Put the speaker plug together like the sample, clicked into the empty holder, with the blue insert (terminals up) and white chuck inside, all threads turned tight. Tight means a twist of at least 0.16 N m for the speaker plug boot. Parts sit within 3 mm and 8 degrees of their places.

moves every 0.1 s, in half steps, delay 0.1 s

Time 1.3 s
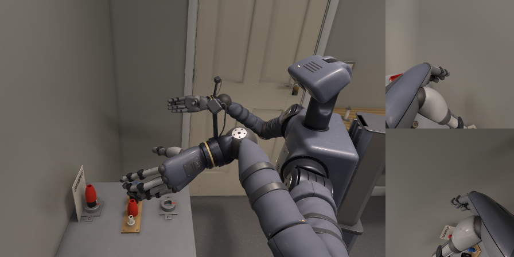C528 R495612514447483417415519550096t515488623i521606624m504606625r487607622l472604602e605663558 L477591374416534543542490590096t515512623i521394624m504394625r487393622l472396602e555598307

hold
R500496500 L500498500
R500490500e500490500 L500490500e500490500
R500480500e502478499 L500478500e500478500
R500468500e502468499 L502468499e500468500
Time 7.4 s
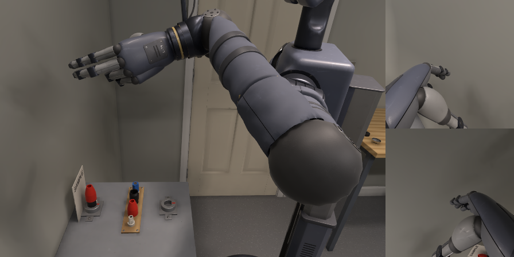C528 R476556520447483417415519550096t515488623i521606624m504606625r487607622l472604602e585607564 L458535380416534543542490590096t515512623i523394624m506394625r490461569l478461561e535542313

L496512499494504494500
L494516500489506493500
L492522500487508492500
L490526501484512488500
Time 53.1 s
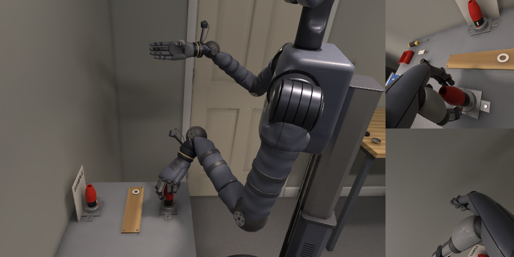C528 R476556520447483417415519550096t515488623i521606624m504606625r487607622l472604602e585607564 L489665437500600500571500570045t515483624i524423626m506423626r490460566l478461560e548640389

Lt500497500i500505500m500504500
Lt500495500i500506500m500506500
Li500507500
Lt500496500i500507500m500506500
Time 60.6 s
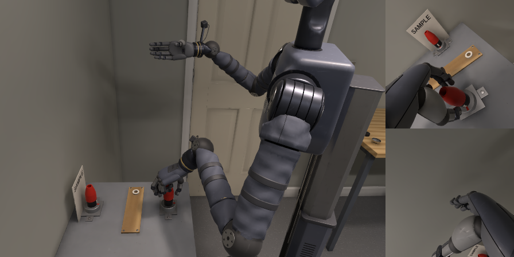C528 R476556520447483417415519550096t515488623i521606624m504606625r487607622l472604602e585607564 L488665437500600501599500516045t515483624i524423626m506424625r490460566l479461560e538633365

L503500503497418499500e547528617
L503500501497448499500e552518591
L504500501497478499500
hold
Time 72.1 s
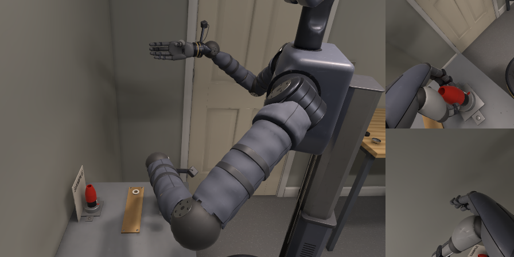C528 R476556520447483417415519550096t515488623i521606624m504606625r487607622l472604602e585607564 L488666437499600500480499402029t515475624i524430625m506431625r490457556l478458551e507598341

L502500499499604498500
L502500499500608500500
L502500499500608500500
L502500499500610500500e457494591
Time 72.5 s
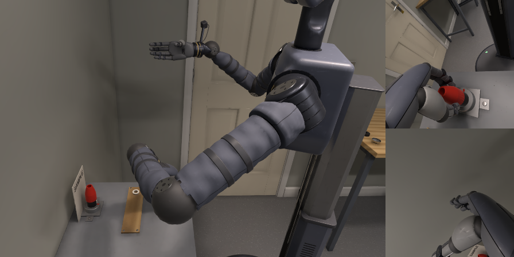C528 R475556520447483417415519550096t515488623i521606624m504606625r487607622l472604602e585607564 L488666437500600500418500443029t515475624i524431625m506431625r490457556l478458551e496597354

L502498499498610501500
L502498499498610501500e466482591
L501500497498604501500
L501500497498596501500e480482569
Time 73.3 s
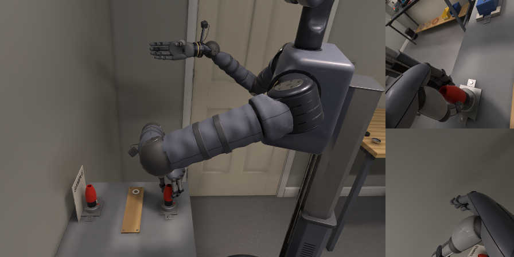C528 R476556521447483417415519550096t515488623i521606624m504606625r487607622l472604602e585607564 L489666438501600500429500571028t521476625i523430625m505435625r490457556l478458551e485593385

L494500494498530501500
L497500497501514502500t491478493m501506497
hold
Lt489479493
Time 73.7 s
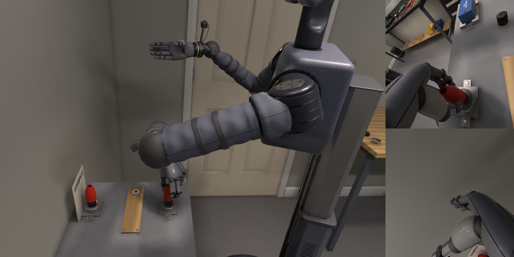C528 R476556520447483417415519550096t515488623i521606624m504606625r487607622l472604602e585607564 L489666438500600499443501582028t521475624i523430625m505434624r490457556l478458551e484590389

Lt494482495i499511497
Lt495491498i500505499m501503499
Lt500501500i500499500m499500500
Lt500502500i500498500m500498500
Lt500502500i500497500m500497500
Lt500503500i500496500m500496500
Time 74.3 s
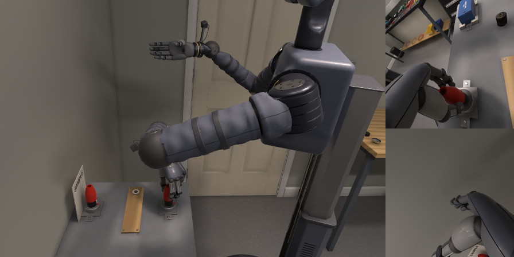C528 R476556520447483417415519550096t515488623i521606624m504606625r487607622l472604602e585607564 L489666437500600499443500582032t522478625i524429626m504432625r490457556l478458551e484590389

Lt497509500i500491500m500490500r500501502l500501501
Lt496511500i500491500m501487500r500502506l501502505
Lt495508500m501491501r500502504l500501504
Lr500503504l501502504
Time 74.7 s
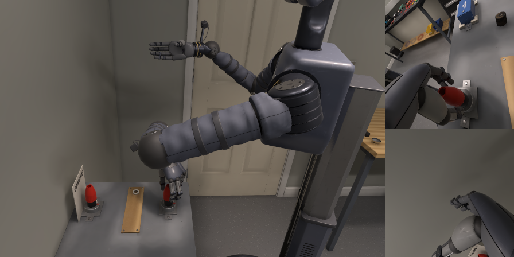C528 R476556520447483417415519550096t515488623i521606624m504606625r487607622l472604602e585607564 L488666437500600500444500583052t518487625i524420626m505420625r490458560l478460554e484590389

Lt498501500m501499500r500502504l501502503
Ll501501503
Lt499500500
L500484500r500500502
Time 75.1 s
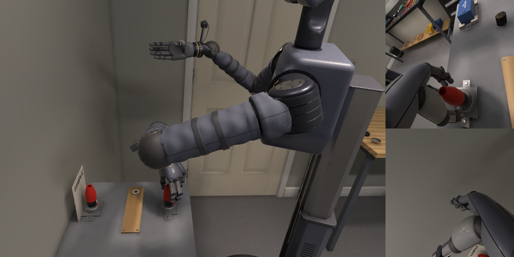C528 R476556520447483417415519550096t515488623i521606624m504606625r487607622l472604602e585607564 L489666437500600500444500583056t516489625i524418626m506418625r490461564l479462558e484590389

L500462500l500500501e488470495
L499440498504490499500r500499501e481448485
L501428497508478498500r500499501e483448467
L503428495516452497500e494466435
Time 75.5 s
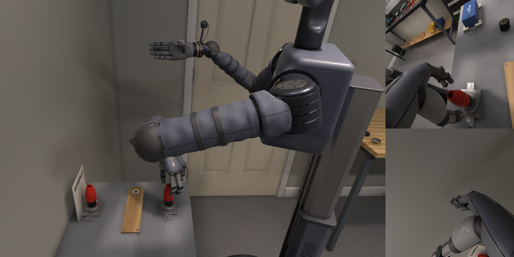C528 R476556520447483417415519550096t515488623i521606624m504606625r487607622l472604602e585607564 L489657437500600501440499580056t515489625i524418626m506418625r490460565l479461559e482584387

L504438492527426498500e508482399
L510448486532410501500e525496373
L519454481533406504500e540498361
L532466475530408509500e555498361
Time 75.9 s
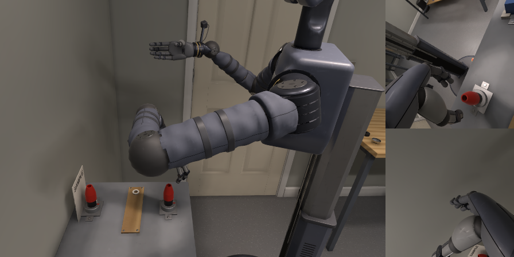C528 R475556520447483417415519550096t515488623i521606624m504606625r487607622l472604602e585607564 L490644436493598519407487536056t515489625i524418626m506418625r490460566l479461559e483579368

L542482472526410515500
L541496477520424517500
L533500483515444514500
L518500490509468508500
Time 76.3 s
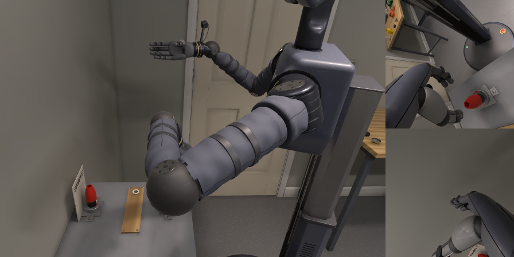C528 R476556520447483417415519550096t515488623i521606624m504606625r487607622l472604602e585607564 L497641431469592524407475475056t515489625i524418626m506418625r490460566l479461559e496578342

hold
L500502500502498499500
hold
L500500500500500500500
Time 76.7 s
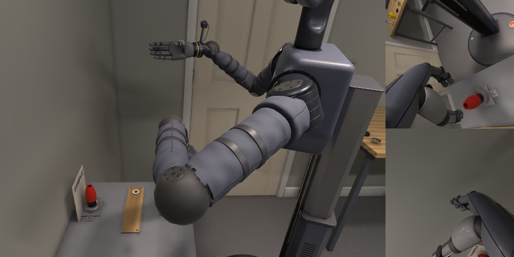C528 R475556520447483417415519550096t515488623i521606624m504606625r487607622l472604602e585607564 L498641430465591524410474465056t515489625i524418626m506418625r490460566l479461559e500578337

hold
hold
hold
hold
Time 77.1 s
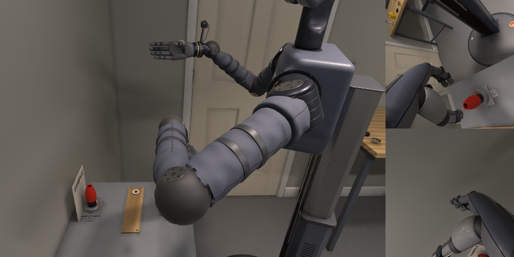C528 R476556520447483417415519550096t515488623i521606624m504606625r487607622l472604602e585607564 L498641430465591524410474465056t515489625i524418626m506418625r490460566l479461559e500578337

hold
hold
hold
hold
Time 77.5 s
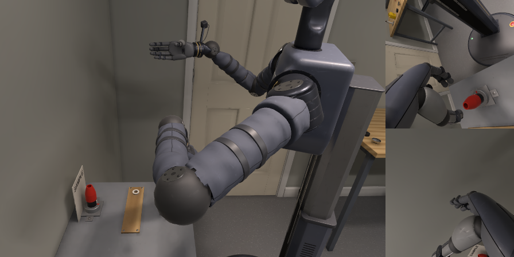C528 R476556520447483417415519550096t515488623i521606624m504606625r487607622l472604602e585607564 L498641430465591523410474465056t515489625i524418626m506418625r490460566l479461559e500578337

hold
hold
hold
hold
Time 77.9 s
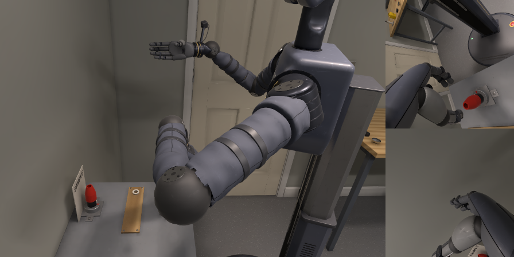C528 R476556520447483417415519550096t515488623i521606624m504606625r487607622l472604602e585607564 L498641430465591524410474465056t515489625i524418626m506418625r490460566l479461559e500578337

done
